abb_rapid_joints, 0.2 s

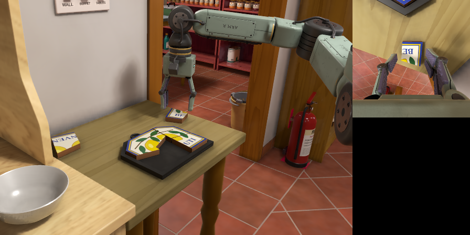R joints 59 98 -85 95 -81 94 -81, 747 -96 49, 0 0 -100, 88 48 0, 68. Torso joints 589. Base. Camera 152 593 409, 60 -69 -41, -74 -67 4
MoveAbsJ [58.8,98.5,-84.9,95.4,-81.1,94.3,-81.0], vmax, fine, tool0;
g_MoveTo 67.6;
Set_torso [588.8];
Set_base [0.0,0.0,0.0];

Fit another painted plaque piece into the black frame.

MoveAbsJ [58.8,98.0,-85.4,95.7,-81.6,93.7,-81.0], vmax, fine, tool0;
Set_base [-0.1,0.0,0.0];
